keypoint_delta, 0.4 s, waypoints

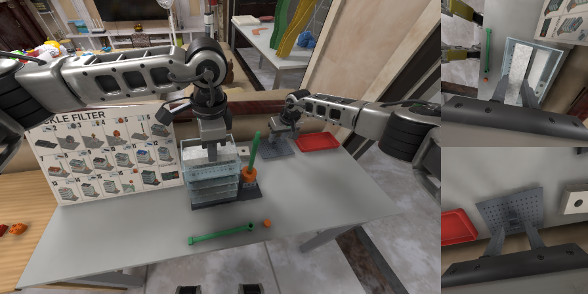R 240 490 497, -4 98 17, -98 0 -19, 44. L -23 309 268, 0 100 0, -19 0 98, 28. Base. Camera 1312, 0 74 68, 100 0 0

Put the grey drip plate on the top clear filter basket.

R501523499 L500528500505501472495501527 B500500500
